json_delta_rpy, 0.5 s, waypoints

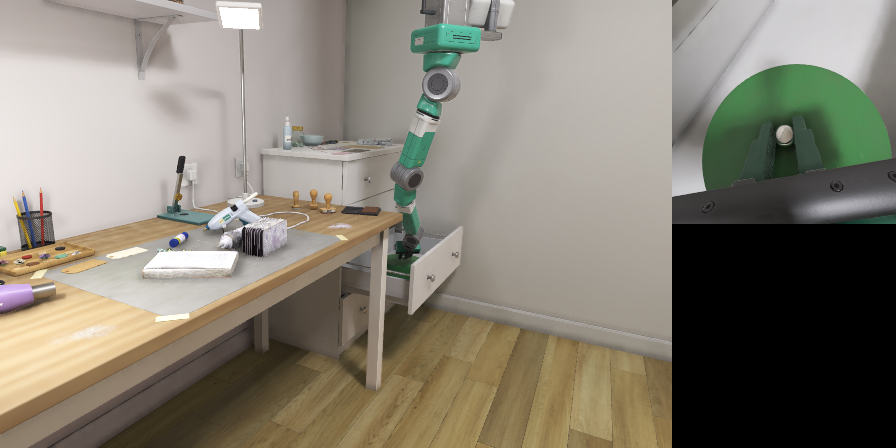R 148 395 453, 23 68 -69, 95 -32 -1, 20. Base. Camera -1080 -1407 1143, 42 87 -24, 90 -43 2

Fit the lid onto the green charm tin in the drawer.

{"arm": {"position": {"x": 0.2, "y": 1.1, "z": 17.7}, "rotation": {"roll": 0.0, "pitch": -0.1, "yaw": 0.0}, "grip": 0.00}}
